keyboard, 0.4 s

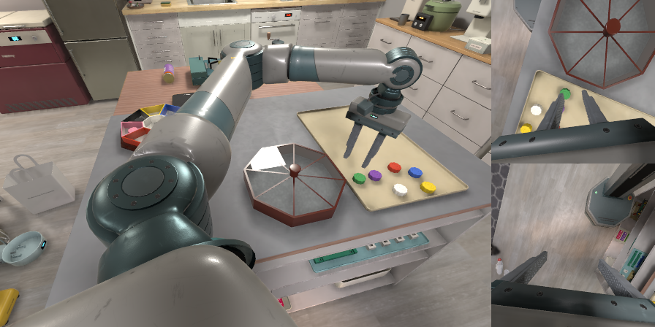R 523 244 -251, 0 100 0, -47 0 88, 128. L 322 449 484, -1 100 0, -70 0 71, 45. Base. Head 62 44. Camera 538, 0 70 72, 100 0 0

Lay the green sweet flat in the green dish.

L> d15 f33 s6
